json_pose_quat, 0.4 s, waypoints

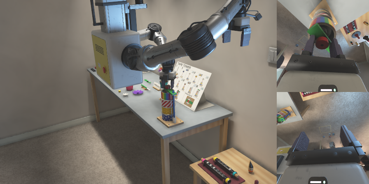R 387 -473 607, 0 0 -100, 0 -100 0, 94. L 340 29 253, 0 0 -100, 67 -74 0, 46. Base. Camera -429 -1286 834, 36 85 -37, 91 -41 -7
{"right": {"position": [0.387, -0.473, 0.607], "rotation": [0.000, 1.000, 0.001, 0.000], "gripper": 0.094}, "left": {"position": [0.340, 0.029, 0.253], "rotation": [0.000, -0.933, -0.360, -0.001], "gripper": 0.046}, "base": [0.000, 0.000, 0.000]}

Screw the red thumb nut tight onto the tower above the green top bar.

{"right": {"position": [0.386, -0.472, 0.607]}, "left": {"position": [0.341, 0.029, 0.253], "rotation": [0.000, -0.702, -0.712, -0.001]}}
